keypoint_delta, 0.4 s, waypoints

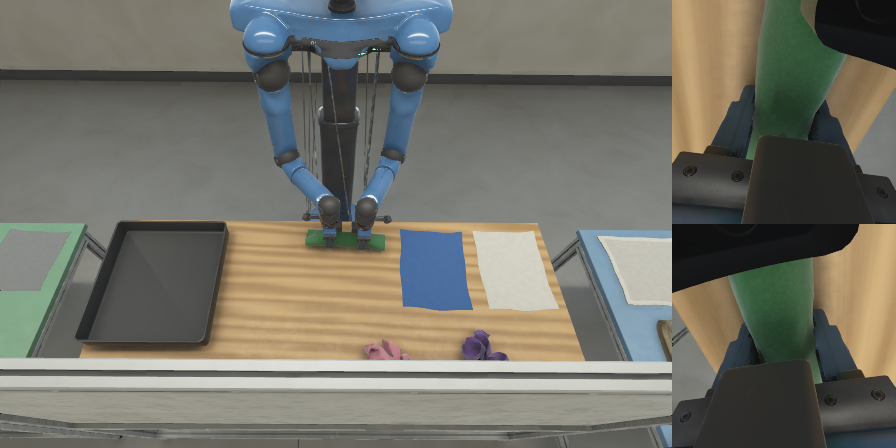R -14 1251 728, 0 100 0, 0 0 -100, 52. L 113 1252 723, 0 100 1, 1 -1 100, 51. Base. Camera 1278, 1 84 54, 100 -1 0

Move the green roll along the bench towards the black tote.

R500500500500499495500499504 L500500500500500496500499505 B503490500
